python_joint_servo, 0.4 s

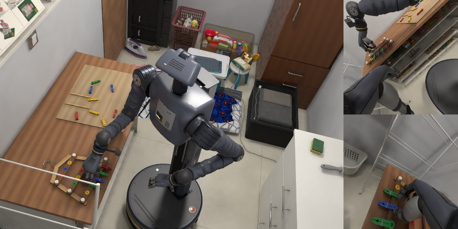R joints 4 14 -23 117 11 -78 8, 460 -102 72, 1 1 -100, 93 37 1, 25, tips 15 26 125, 21 67 125, 4 67 125, -12 49 117, -21 39 60. L joints -45 10 -2 140 35 -71 -55, 199 137 35, 0 0 -100, -50 86 0, 96, tips 15 12 123, 21 -106 124, 4 -106 125, -13 -107 122, -28 -104 102. Torso joints 733. Base. Camera 870 747 1622, -49 -46 -74, -77 63 11
right.servo_j([0.078, 0.236, -0.409, 2.044, 0.185, -1.360, 0.135])
right.gripper.move(0.025)
right.move_thumb(0.015, 0.026, 0.125)
right.move_index(0.021, 0.067, 0.125)
right.move_middle(0.004, 0.067, 0.125)
right.move_ring(-0.012, 0.049, 0.117)
right.move_little(-0.021, 0.039, 0.060)
left.servo_j([-0.792, 0.176, -0.036, 2.437, 0.616, -1.238, -0.959])
left.gripper.move(0.096)
left.move_thumb(0.015, 0.012, 0.123)
left.move_index(0.021, -0.106, 0.124)
left.move_middle(0.004, -0.106, 0.125)
left.move_ring(-0.013, -0.107, 0.122)
left.move_little(-0.028, -0.104, 0.102)
torso.move(0.733)
base.move(0.000, 0.000, 0.000)

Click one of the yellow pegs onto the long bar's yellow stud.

right.servo_j([-0.151, 0.219, -0.299, 2.235, -0.176, -1.469, 0.548])
right.gripper.move(0.024)
right.move_thumb(0.015, 0.027, 0.125)
right.move_index(0.021, 0.066, 0.126)
right.move_middle(0.004, 0.066, 0.125)
left.servo_j([-0.792, 0.176, -0.036, 2.435, 0.615, -1.236, -0.960])
